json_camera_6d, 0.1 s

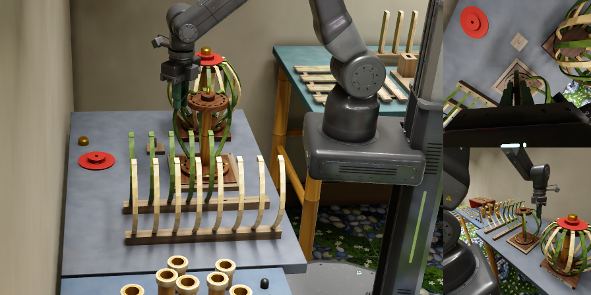R -109 -117 1940, -5 89 45, 59 -34 73, 15. Base. Camera 1742, 5 -88 -46
{"arm": {"position": [-0.109, -0.117, 1.940], "rotation": [-0.808, -0.306, 0.503, 0.587, -0.341, 0.735], "gripper": 0.015}, "base": [0.000, 0.000, 0.000]}

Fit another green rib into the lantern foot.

{"arm": {"position": [-0.114, -0.132, 1.937], "rotation": [-0.808, -0.308, 0.503, 0.587, -0.339, 0.735], "gripper": 0.015}, "base": [0.000, 0.000, 0.000]}
